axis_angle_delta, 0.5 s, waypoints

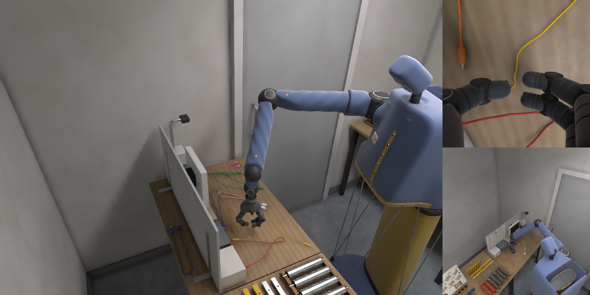R 766 17 59, 0 2 -100, -100 -3 0, 13, tips 0 -18 159, 15 17 160, -15 17 161. Base. Camera 956 1218 1389, -3 -83 -56, -100 6 -3

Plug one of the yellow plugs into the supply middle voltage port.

position: 0.1 0.0 -5.6; rotation: 0.19 -0.95 0.24 0.1; thumb: 0.0 0.0 0.0; index: 0.0 0.0 0.0; middle: 0.0 0.0 0.0
base: 0.0 0.0 0.0
